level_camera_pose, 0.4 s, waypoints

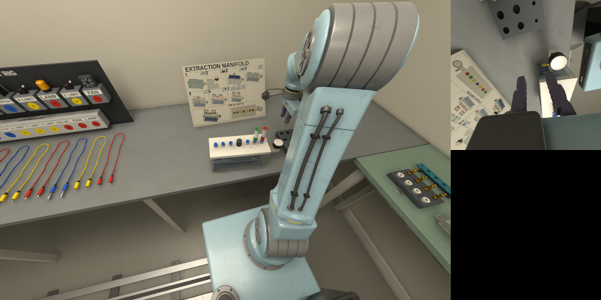R 238 416 509, -1 100 -1, 16 -1 -99, 30. Base. Head -15 52. Camera 607, 0 79 62, 100 0 0
R560604377499600499516499401030 B500500500 E500500

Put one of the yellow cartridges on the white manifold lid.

R586626395500600500520500402030
